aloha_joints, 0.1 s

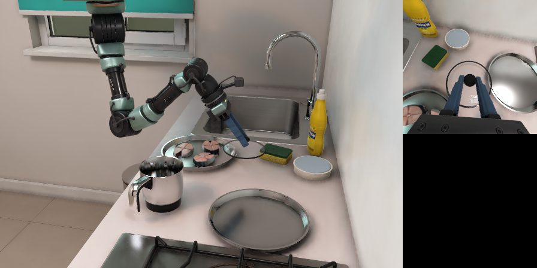R joints 62 21 -44 121 27 -100 172, 508 -123 135, 56 6 -82, 10 -99 0, 27. Torso joints 679. Camera 606 -1124 603, -20 89 -41, 98 22 -1
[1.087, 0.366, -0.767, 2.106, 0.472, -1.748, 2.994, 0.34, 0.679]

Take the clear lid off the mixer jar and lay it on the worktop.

[1.066, 0.278, -0.791, 2.024, 0.387, -1.609, 2.939, 0.00, 0.679]
